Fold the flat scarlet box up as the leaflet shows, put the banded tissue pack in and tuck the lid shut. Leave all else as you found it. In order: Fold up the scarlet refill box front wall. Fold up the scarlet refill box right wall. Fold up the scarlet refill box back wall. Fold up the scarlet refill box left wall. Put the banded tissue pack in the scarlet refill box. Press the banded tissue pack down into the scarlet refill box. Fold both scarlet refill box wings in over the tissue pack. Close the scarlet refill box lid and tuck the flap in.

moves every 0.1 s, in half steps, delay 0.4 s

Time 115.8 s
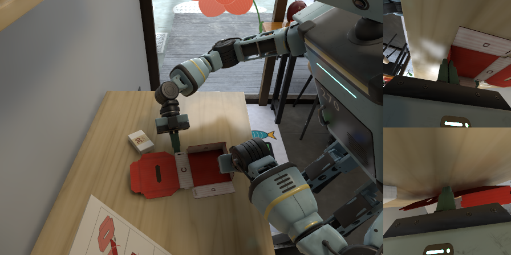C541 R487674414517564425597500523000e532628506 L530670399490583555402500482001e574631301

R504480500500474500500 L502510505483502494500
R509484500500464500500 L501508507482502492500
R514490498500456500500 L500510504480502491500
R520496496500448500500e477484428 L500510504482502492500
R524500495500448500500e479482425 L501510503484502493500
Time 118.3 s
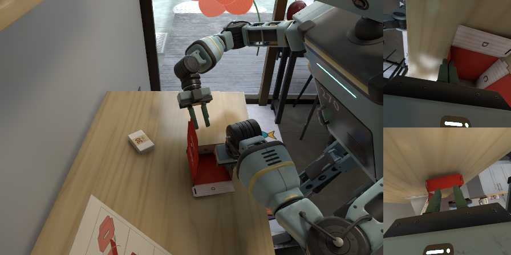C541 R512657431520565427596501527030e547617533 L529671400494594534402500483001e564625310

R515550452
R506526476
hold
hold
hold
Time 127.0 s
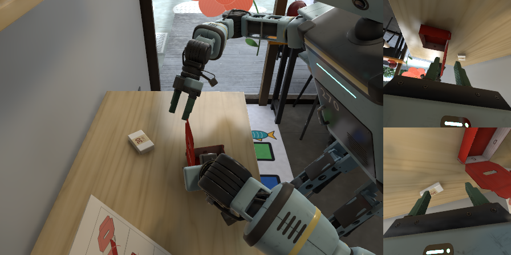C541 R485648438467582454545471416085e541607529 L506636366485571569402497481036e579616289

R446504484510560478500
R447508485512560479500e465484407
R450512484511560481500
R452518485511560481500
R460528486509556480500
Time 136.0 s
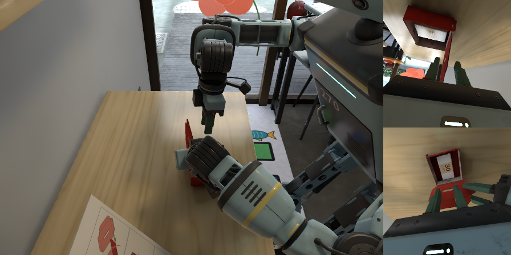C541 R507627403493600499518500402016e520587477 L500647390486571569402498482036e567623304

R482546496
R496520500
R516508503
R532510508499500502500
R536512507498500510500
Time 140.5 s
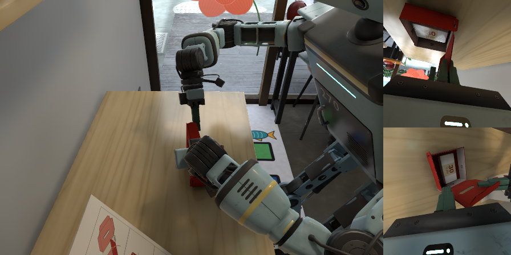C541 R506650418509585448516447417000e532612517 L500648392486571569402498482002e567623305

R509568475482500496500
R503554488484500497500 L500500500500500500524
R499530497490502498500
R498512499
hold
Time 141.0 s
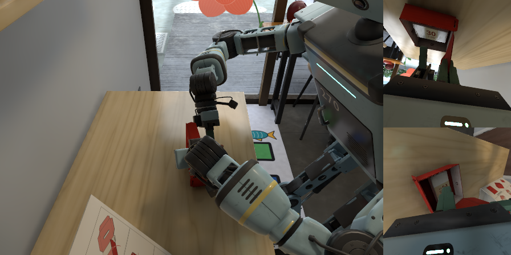C541 R515666405512575435514434426000e535625513 L500649392486571569402498482002e567623305

L499502497498500499500
L501502483490500498500
L504502467482500496500
L508502458478500495500
L509502460478500495500
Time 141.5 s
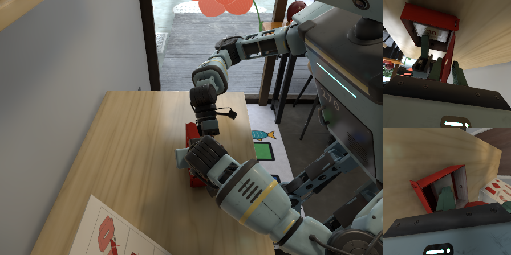C541 R515670404512570430513429431000e536628513 L500648392486571569402498482026e567623305

L504500476e500478491
L500500491
L498502499498500499500
hold
hold
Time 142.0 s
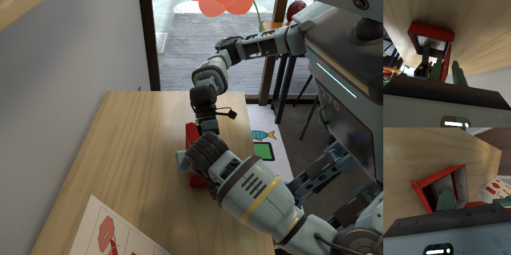C541 R515670404512570430513429431000e536628513 L502649383488581557402498482026e566617302

hold
hold
L497502497
L495504496499498502474
hold
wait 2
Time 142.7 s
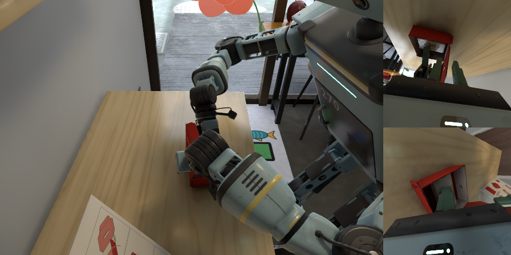C541 R515670404512570430513429431000e536628513 L502649383489582556402498482026e566617302

L498500499502496501500
L502500501502470501500
L504500502502440501500
L507500503502428501500e522512481
L506500505503426499500
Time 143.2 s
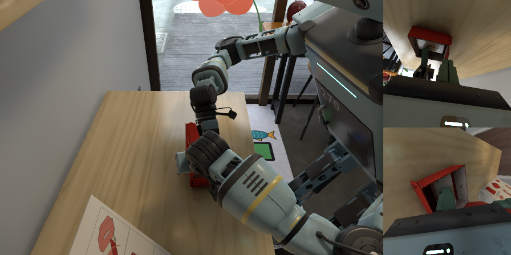C541 R515670404512570430513429431000e536628513 L501650382488582556402498481001e567617301

L504500506503424499500
L504502506503420499500
L503502508503418499500
L502502510503414499500
L501502512503412499500
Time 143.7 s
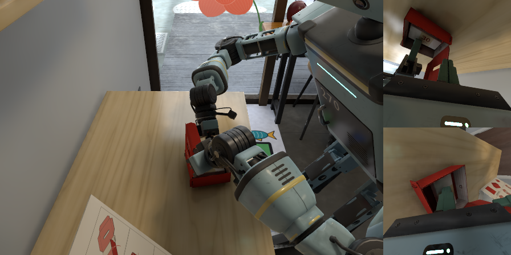C541 R514670404512570430513429431000e536628513 L503650383459581542427498432001e570619299

L499502513503412497500e448512591
R504510502503498499500 L497502512503414497500e453508595
L497504512503418499500e457496590
R504510502 L498504510503432499500e463478571
L498504505501450498500e473470549
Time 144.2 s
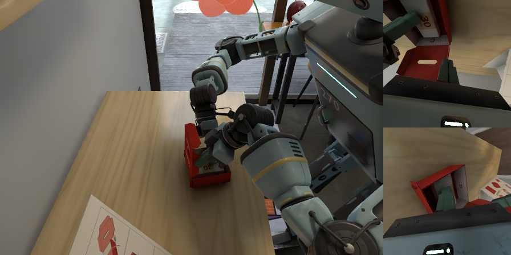C541 R514670404512570430512429431000e536628513 L504649385440580501497500400001e560624315

L498504504502468496500e482472529
L499504502501484498500
L501504503501494498515e495488502
hold
L500502500
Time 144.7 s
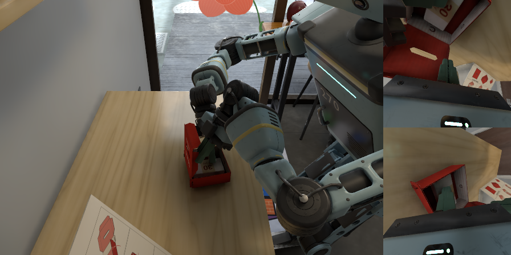C541 R514670404512570430513429431000e536628513 L503649387450580467556501417001e552619332

hold
L506490496e500488491
L520468489e496462479
L532454477506502496500e500442456
L534462463518506484500e514446430
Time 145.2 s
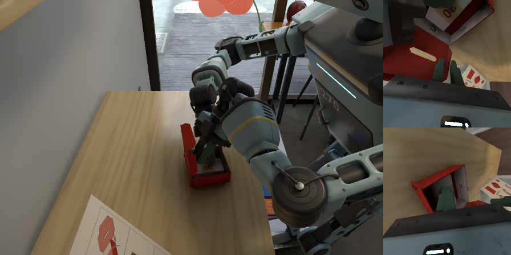C541 R514670404512570430513429431000e536628513 L503650387452581465560501420016e551618333

R502494505 L529478450532512473540e532450405
R500462515 L524488443541514462540e546462393
R496434524 L520494441548516458539e555494402
R493436536508500501500 L513498442550518457500
R488448541512500503500 L500500445550518457500
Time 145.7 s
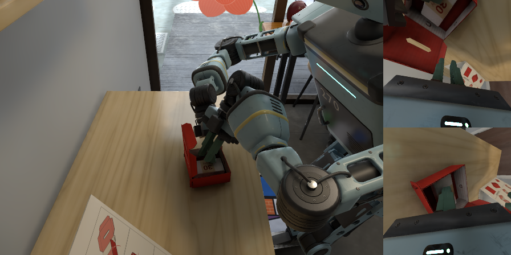C541 R514670404512570430513429431000e536627514 L510642381457587474557504418018e554605318

R483458543512498503500 L479504453548516456500
R480464544511498500500e501464518 L464506473545516459500
R478474543511500500500 L458506496541514463500
R477480540510500502500 L457506512536514468500
R475486535508500501500 L464506521533512471500
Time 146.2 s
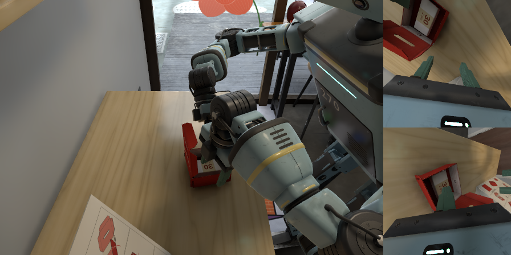C541 R513656413511574434514433427000e536618519 L512641366494598518548519415064e565608300

R471490531508500501500 L473504532532510473500
R470496528508500501500 L476504538530510472500
R461496518508500501500 L480506548523508478500
R451496502510500502500 L484508561516506485500
R451498487512498503500 L488510560508502493500
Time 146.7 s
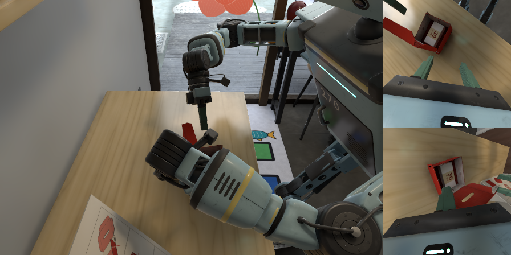C541 R507650423511580441514440421000e537612523 L502642368529582549546533418064e556611315

R461500480512500503500 L493510550
R474500484510500502500 L497506531500500500500
hold
hold
hold
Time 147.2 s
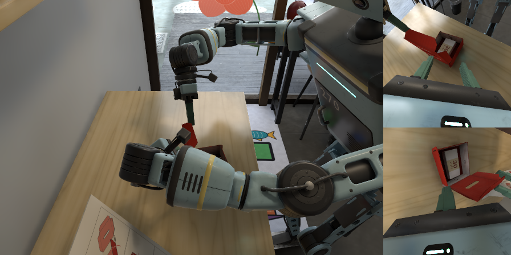C541 R496649425510585448516447417000e531610515 L498643382544567559547539421064e549610334

L500502500
hold
L502502501
hold
L500502500
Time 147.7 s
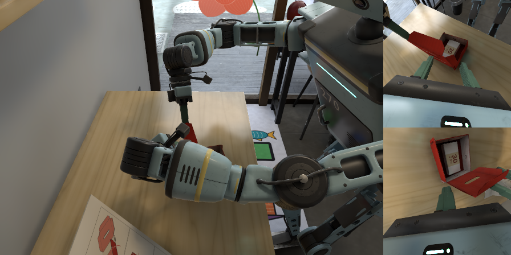C541 R493649424509587451516450415000e530610513 L498644385544567559547539421064e549610335

hold
hold
R493500490500498500500 L500498509498498504500
R489500480500496500500 L503496517498496504500
R499500478 L509496519502498495500
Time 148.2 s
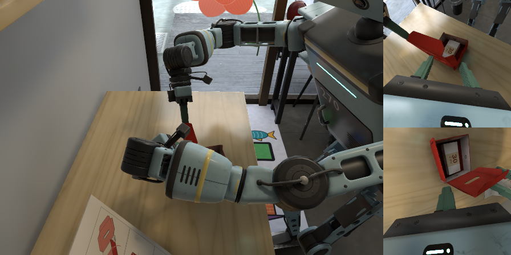C541 R494649423509587451516450415000e530610513 L498644385544567559547539421064e549610335

R514500484e497494497 L511498520505498485500
R523502488 L518502523504500486500
R527502493 L524504524
R533506491 L529508524e512522473
R535508491 L529510524499500502500
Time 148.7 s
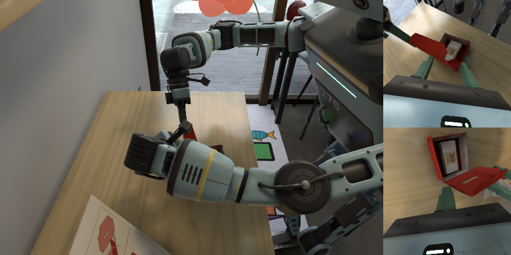C541 R493649420510587451518450415000e529610510 L499644388544566560549538422064e549612336

R533512495 L528514526499500508500
R532516497 L527518528498500514500
R532520497 L527520523496500524500
R528522497 L528522517493500534500
R524528500 L527526512489500548500
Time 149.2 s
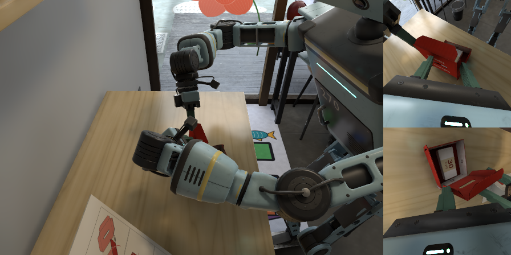C541 R501650418510587451518450415000e530610512 L506645394546565560550537422065e552617330

R520534500 L528530511489500554500
R511524500 L519520506493500536500
R503510497
hold
hold
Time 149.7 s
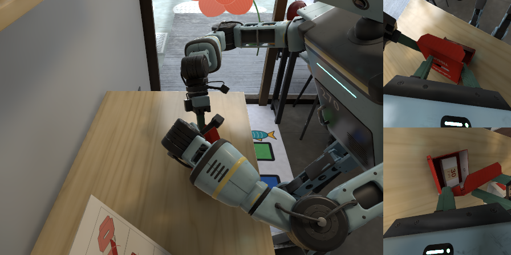C541 R508656418510587452518450415000e532614515 L514651398523580555537545419065e560624317

R516510503 L515510505496500518500
R532518506498500499500 L528522506493500534500
R531522505 L528526506491502540500
R513518506 L518524504489502534500
R500508515e507494514 L513520501479502517500
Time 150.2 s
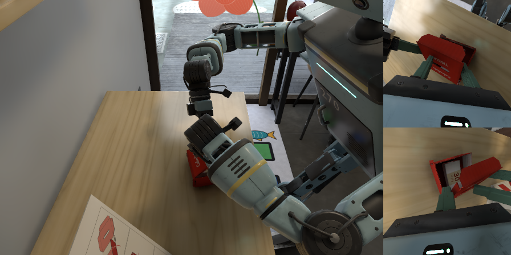C541 R509658418510587451518450415000e533614515 L515653399513583553532548418065e562625314

R494494528 L508512497467504500507
R501488531497500503500 L500502496461520494500e452452542
R513488530495500506500 L492498494463538494523
R526488529495498506500 L485496489472550505500
R536484527493498506500 L479496488480558515517
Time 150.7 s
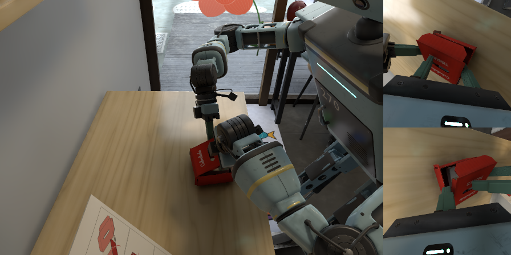C541 R514662421510586451517450415000e535615520 L521659399491590542518543411065e563625311

R546486519492500507500 L474496490489564519500
R551488508492500507500 L470494498495566522506
R552492493493500506500 L469496506499566522500
R550496481493500506500 L472496514504568520500e497490503
R546502470493498506500 L476498520510568516500
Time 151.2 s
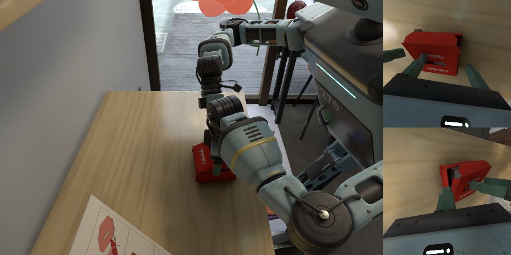C541 R520658428506584447521447418000e543613530 L518659397497598519477518404103e556616319

R543504462491498505500e490512484 L480498524514566513500
R535506457491500505500 L487502529515566505500
R527506455493500506500 L491506529518562495500
R516508459493500506500 L498518523524546476500
R508508467493500506500 L502526516528530458500
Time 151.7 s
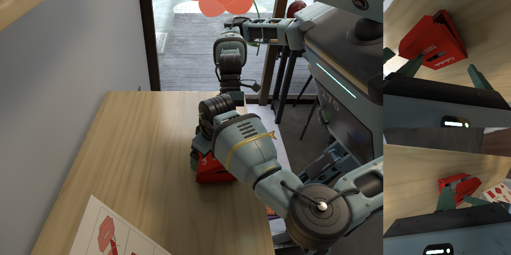C541 R533657424501581441525443422000e544615531 L510658400494596527423513437108e555615320

R503506479496500505500 L504522511521518463500
L504510506510508483500
R501500498
hold
hold
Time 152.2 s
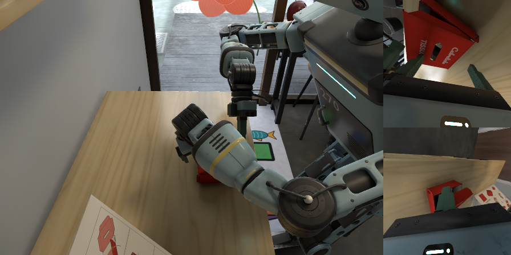C541 R538659414497577437528440425000e541620525 L509661406523588542409535477108e553619329

hold
L498500499
R499502502 L498500499
L498500499
hold
hold
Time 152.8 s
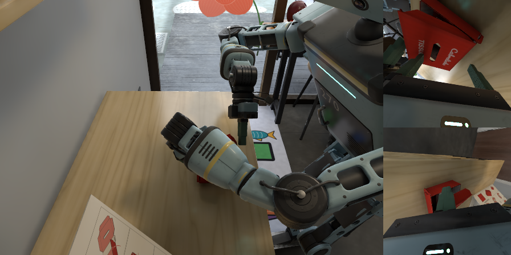C541 R538659413496577436528440425000e540621524 L510662407532583545412543482108e552621332

R508504486500518504500 L513502510501520498480
R514506473499536506500 L523504517500536496500
R505506478498528505500 L518504515500528496500
R491506491 L506502505
R481510498500502500500 L503502499500502500500
R478512499
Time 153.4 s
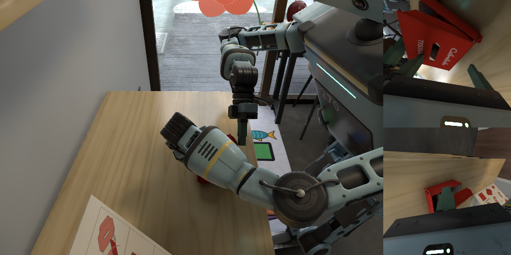C541 R539660411490577437523440423000e539625520 L511662408537583542411544490097e551620337

R478512499e500494504 L500502500501500503500
R478510501e498492504 L500504500500500504500
R485506500 L502506501499500513500
R492504499 L504508500498500519500e507500470
R498500499 L504508500499500522500
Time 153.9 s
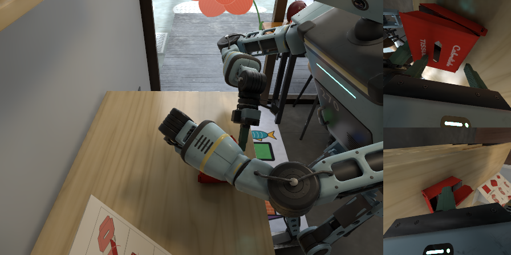C541 R536663409483577438517440422000e539627519 L513662409541583539411545498088e551620338

R504500500 L504510500498500523500
R511498500 L504512500498500523500
R515492500 L504512502498500523500
R523486502 L504512502499500522500
R528480506 L504510502499500522500
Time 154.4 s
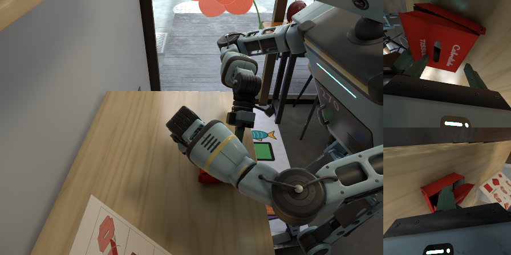C541 R533665409483577438517440422000e540626519 L513663409529587539406533497087e552620332

R523474528501500487500 L502506501499500517500
R510472546502500477500 L500502500500500509500
R502480534500500480500
R501492513 L500502500499500502500
hold
